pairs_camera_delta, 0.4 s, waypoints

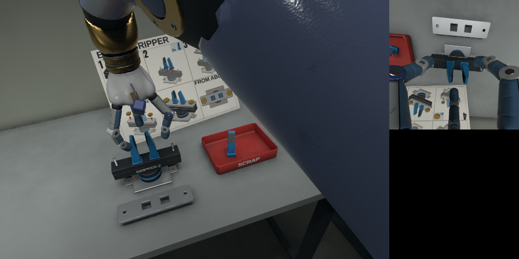R -109 6 510, 9 78 62, -99 -1 16, 74, tips 0 -46 147, 39 22 147, -39 22 147. Camera 492, -8 -78 -62

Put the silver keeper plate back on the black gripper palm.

position x=+6 y=+61 z=-13 rotation rx=+4.0 ry=+33.8 rz=+27.2 grip=+8 thumb thumb_x=+0 thumb_y=-3 thumb_z=+0 index index_x=+4 index_y=+2 index_z=+0 middle middle_x=-4 middle_y=+2 middle_z=+0
